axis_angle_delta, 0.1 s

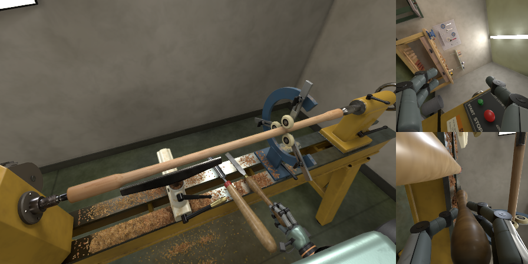R 310 -391 931, 98 14 -13, 13 0 99, 14, tips 0 -14 142, 12 16 146, -12 17 146. L 65 592 1053, 13 96 26, 38 -29 88, 90, tips 0 54 146, 12 -53 146, -12 -52 147. Base. Head -17 46. Camera 126 -24 1659, 67 -20 -72, -29 -96 0

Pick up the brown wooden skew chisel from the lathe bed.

right position: 0.0 0.1 1.5; rotation: 0.10 -1.00 0.00 6.5; gripper: 0.0; thumb: 0.0 1.8 -0.8; index: 0.0 -1.9 -0.8; middle: 0.0 -2.1 -0.9
left position: 0.0 0.0 0.0; rotation: -0.21 0.98 -0.03 0.1; gripper: 9.0; thumb: 0.0 0.1 0.0; index: 0.0 0.1 0.0; middle: 0.0 0.0 0.0
base: 0.0 0.0 0.0
